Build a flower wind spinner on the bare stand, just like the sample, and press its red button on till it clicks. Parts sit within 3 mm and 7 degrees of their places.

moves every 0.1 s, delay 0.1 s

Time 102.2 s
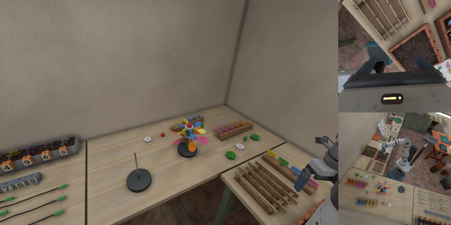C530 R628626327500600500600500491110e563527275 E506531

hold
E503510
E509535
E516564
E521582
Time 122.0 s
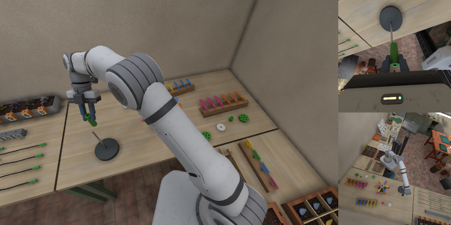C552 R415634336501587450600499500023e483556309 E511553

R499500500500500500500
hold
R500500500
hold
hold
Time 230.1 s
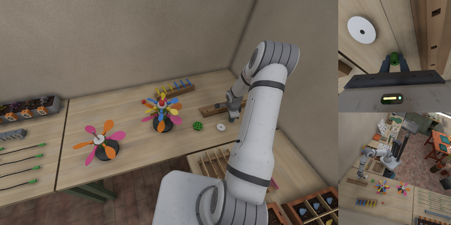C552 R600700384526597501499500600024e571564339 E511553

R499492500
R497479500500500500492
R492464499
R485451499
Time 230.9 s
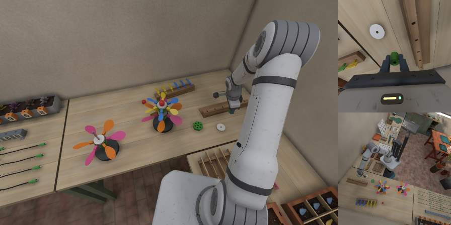C552 R591674383526597501500499600023e561545326 E511553

R452462490500504500500
R447469488500504500500
R443476486499504500500
R440483484499505501500
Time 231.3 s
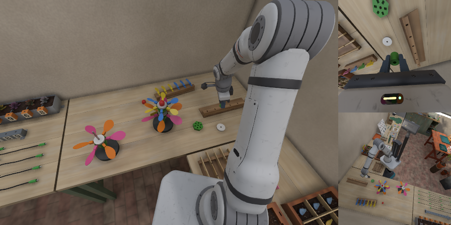C552 R570656379527596500505499600023e549533314 E511553

R439488484499506501500
R439490484500505500500
R438492484500505500500
R438492483500505501500
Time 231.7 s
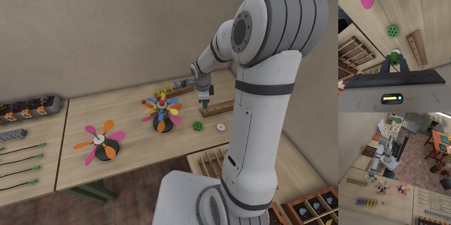C553 R544650371526596498512499599023e538529307 E511553

R438492483499506501500
R438492484499506500500
R438493485500505500500
R438493484500505501500
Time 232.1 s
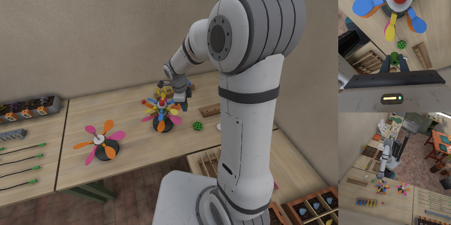C552 R517646364526596495520499598023e527528302 E511553

R438492484500505501500
R438492484500505501500
R438493484499506500500
R438493484499506500500
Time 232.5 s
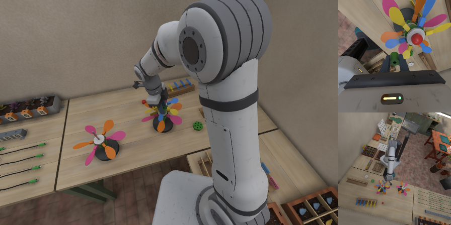C552 R491642356525597494527499596023e517529299 E511553

R437493484500505500500
R437493484500505501500
R437492484500505501500
R438492485500506501500
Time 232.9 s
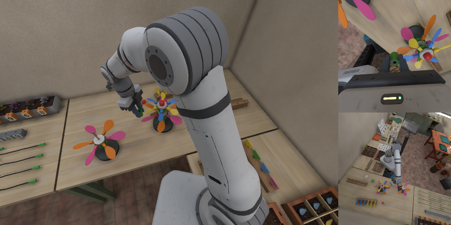C552 R464639349525596492534499594023e505533298 E511553

R438493485500506500500
R438494484500505500500
R438497484500505500500
R438500484500505501500
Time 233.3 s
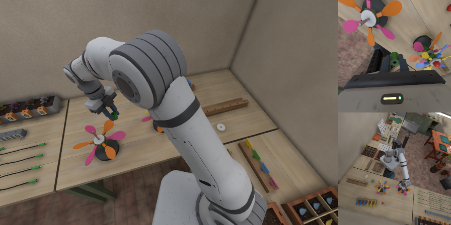C552 R437635341524596490542499591023e491541297 E511553

R444505486500505501500
R454512488500504501500
R469517492
R484518496500501500500
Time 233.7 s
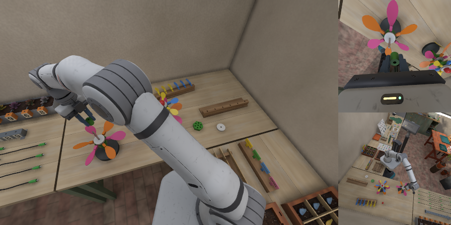C552 R414637335523597488548499588023e477554297 E511553

R495513499
hold
hold
hold
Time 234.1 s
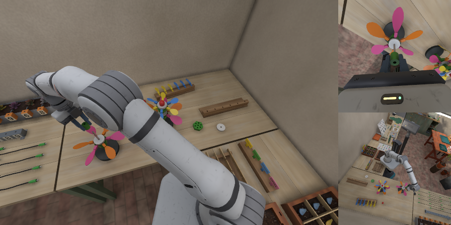C552 R409643333523596488549499587023e473559297 E511553

hold
hold
R506503497500500501500
R512505494
R512506493
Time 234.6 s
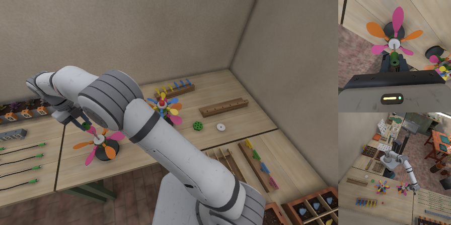C553 R410643333523597488549499587023e474557297 E511553

R508506495500500501500
R504508498
R502508500
R500510500
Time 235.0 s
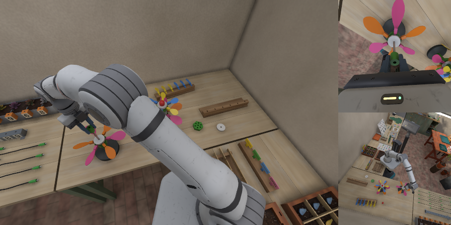C552 R414646331521597488549500587023e476554296 E511553

R500513500
R501523500
R501531500
R501533500
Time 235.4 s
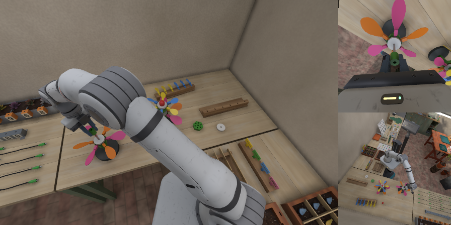C552 R414653331521597488549500587023e474557297 E511553

R501529500
R501521500
R501514500
R501506500
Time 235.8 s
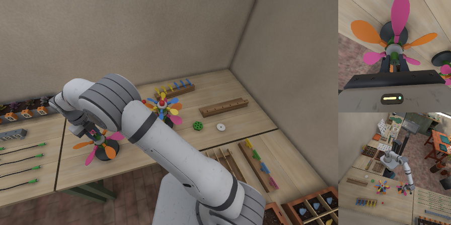C552 R414665331522597488549500587023e471562298 E511553

hold
R501500500
hold
R501500500500500500511
hold
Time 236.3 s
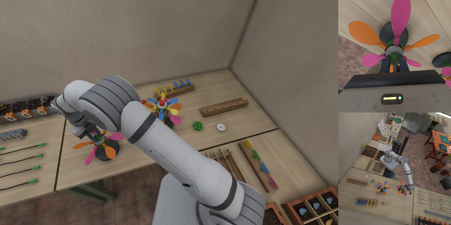C552 R414667331521597488549500587023e471563299 E511553

hold
hold
R500498500
R500490500
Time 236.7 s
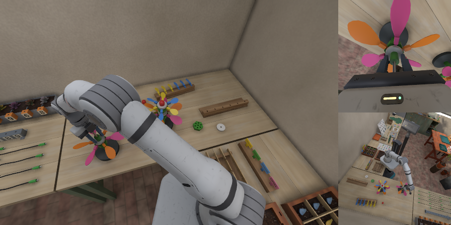C552 R414667331521597488549500587034e471563299 E511553

R500481500500500500538
R500473500
R502468500
R508457503500502500500
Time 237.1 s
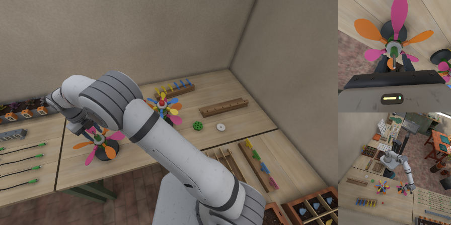C552 R414658331521597488549500587047e473559298 E511553

R516449505500503499500
R531451509500506499500
R543460512500508500500
R554475516500509500500
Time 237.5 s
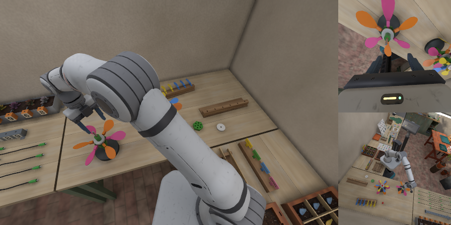C552 R424638334521597487555499584072e482548296 E511553

R559488517500510499500
R560499517500511499500
R560506517500511499500
R561509518500511500500
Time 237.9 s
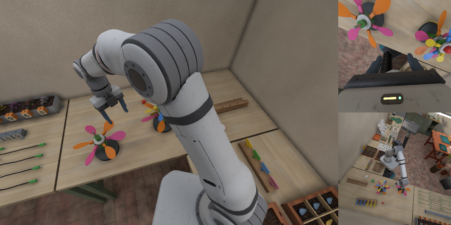C552 R449634342519597484567499574072e498536296 E511553

R561510518500511500500
R561510517500511499500
R560510517500511499500
R560510518500511499500
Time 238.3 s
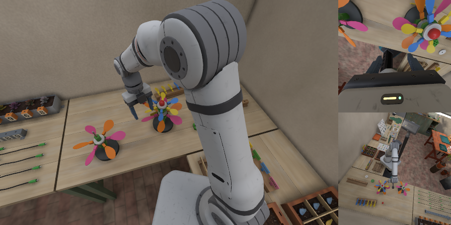C552 R475638349516597481578500562072e511531299 E511553

R560510518500511499500
R560510517500511500500
R560511517500511500500
R560512517500510499500
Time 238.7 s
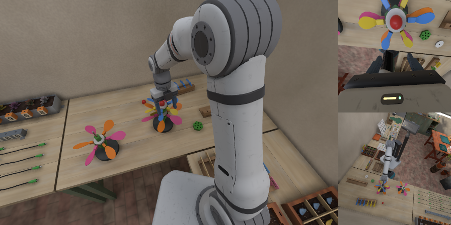C552 R501643357512597478588500548072e523529303 E511553

R559515518500510499500
R556521517500510499500
R553529516500510499500
R547538514500508499500
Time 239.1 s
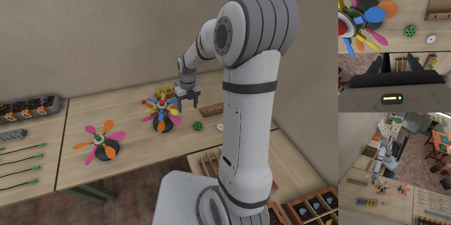C552 R526651365509597476594500533072e533532310 E511553

R540546512500507499500
R531553509500505499500
R522557506501504500500
R512552503
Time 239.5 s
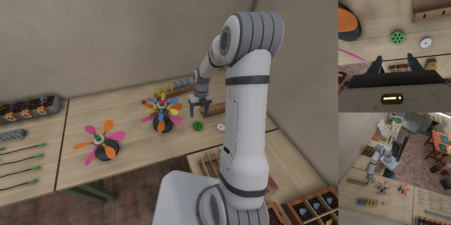C553 R542672370507596474597500524072e541542325 E511553

R505544502
R501532500500500499500
R500521500
R500510500
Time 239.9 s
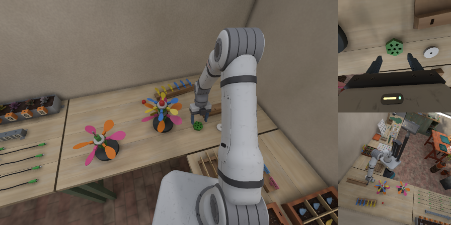C553 R545689370507596474597499523072e542553335 E511553

hold
hold
hold
hold
R500510500
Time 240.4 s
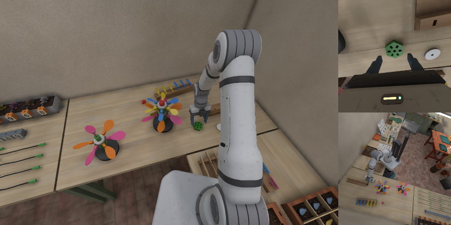C553 R545691371507596474597499523072e542555337 E511553

R500521501
R500524501
R500520500
R500511499
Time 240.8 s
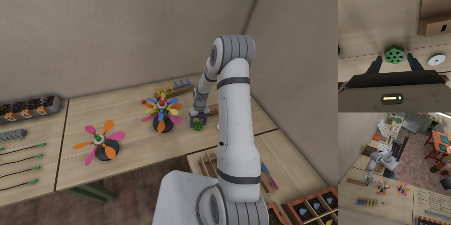C553 R545699371507596474597499523072e542560340 E511553

hold
hold
hold
hold
R500500500500500500477
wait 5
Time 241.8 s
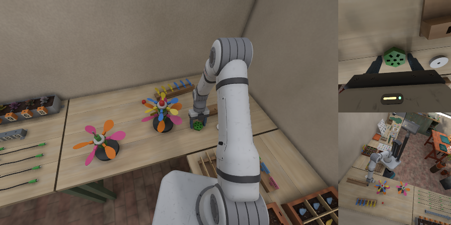C552 R545701371507596474597499523072e542562342 E511553

hold
hold
hold
hold
R500492500
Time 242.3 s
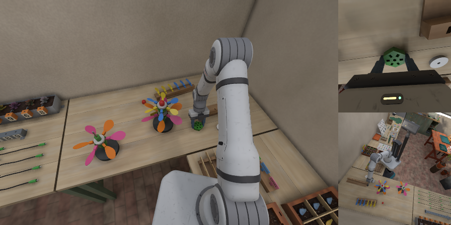C552 R545701371507596474597499523055e542562342 E511553

R500479500500500500490
R500463500
R500449500
R499440500
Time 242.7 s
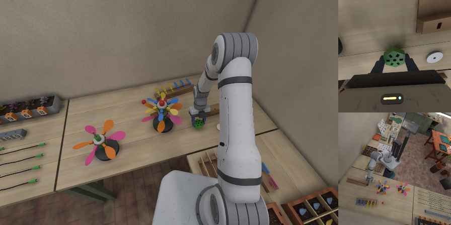C553 R545692371507597475597499523055e542556338 E511553

R498437500
R494437499
R487438497
R477443495
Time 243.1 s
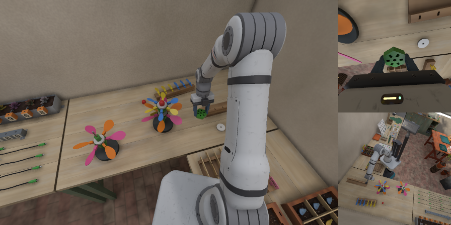C552 R544665371507597475597499523055e542540323 E511553

R465450493500499500500
R454460491
R446471488
R441483487499500501500
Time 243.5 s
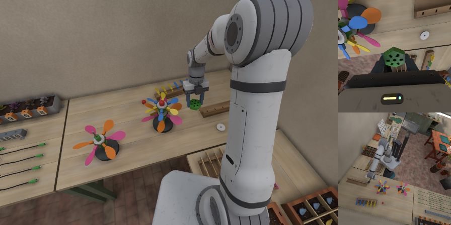C552 R529643368507597475597499524055e536530309 E511553

R439493487
R438499487
R437502487500499500500
R436503487
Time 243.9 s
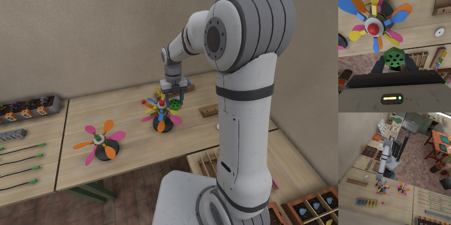C553 R504639361507596475597499524055e526529305 E511553

R437504486
R437503486
R437503487
R437503487500499501500
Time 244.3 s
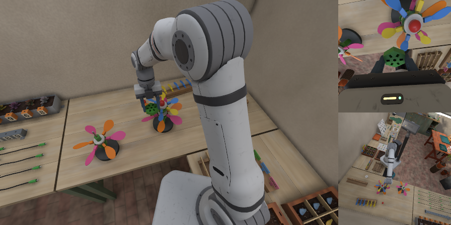C552 R476639355508597475597499525055e514533304 E511553

R437504487
R436504487
R436504487
R437504487499499501500
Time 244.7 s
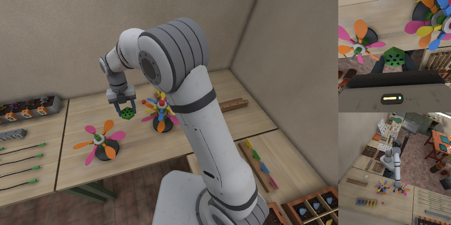C552 R449640349508597475596499526055e500539304 E511553

R438504487
R443504488
R451505489
R463505492
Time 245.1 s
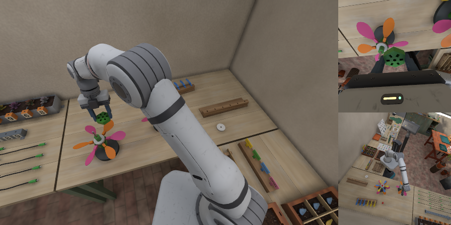C552 R423642343508596474596499527055e485550304 E511553

R475505495500500500500
R486504498
hold
hold
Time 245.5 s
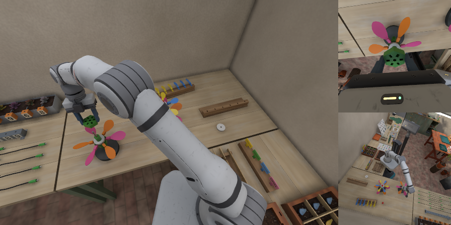C552 R411644340508596474596499527055e478558304 E511553

hold
R500500500
hold
hold
hold
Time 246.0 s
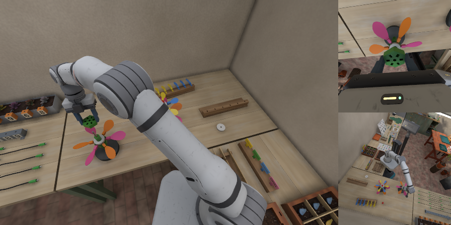C552 R410644340508596474596499527055e478558304 E511553

R504501489501498500500
R507503478501497500500
R507504476
R505506482500498500500
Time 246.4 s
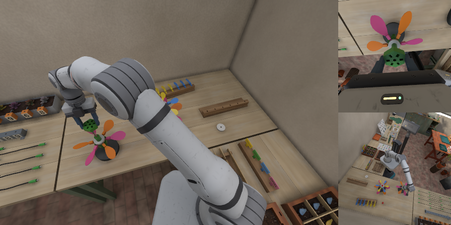C552 R412645334508597476595499530055e479555302 E511553

R502508491
R501509497
R500510499
R500513500
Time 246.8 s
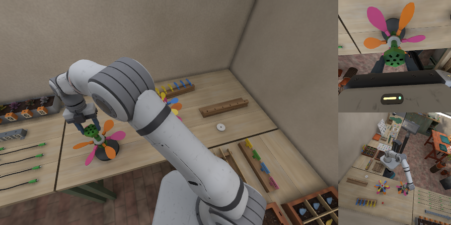C552 R413649331509597476595499531055e479553299 E511553

R500520500
R501524500
R500520500
R500513500
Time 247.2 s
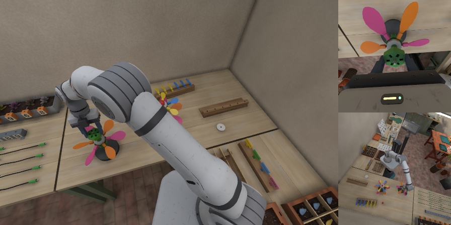C552 R413657331509597476595499531055e477556301 E511553

R500506500
hold
hold
hold
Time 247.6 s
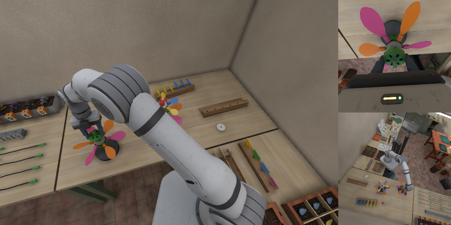C552 R413660331509597476595499531055e476558301 E511553

R500500500500500500510
hold
hold
hold
R500495500
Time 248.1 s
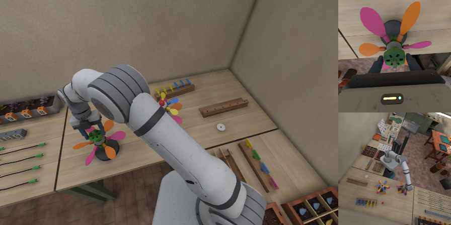C552 R413660331509597476595499531065e476558301 E511553

R500486500
R504478505501500500461
R510473514501500501500
R518477526502500501500
